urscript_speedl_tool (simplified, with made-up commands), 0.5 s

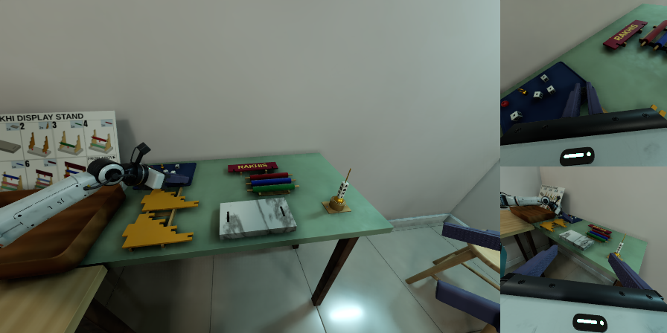R 295 247 135, -65 33 68, 73 4 68, 128. L -264 405 535, 40 60 69, 86 0 -51, 14. Base. Head 14 33. Camera 431, 0 54 84, 100 0 0

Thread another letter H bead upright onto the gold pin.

right: speedl(in_tool([0.000, 0.000, 0.000, 0.00, 0.00, 0.00]), a=5)
right: rq_move(0)
left: speedl(in_tool([0.101, 0.100, -0.032, -0.19, -0.01, 0.14]), a=5)
left: rq_move(238)
set_base([0.000, 0.000, 0.000])
set_head([0.00, 0.00])
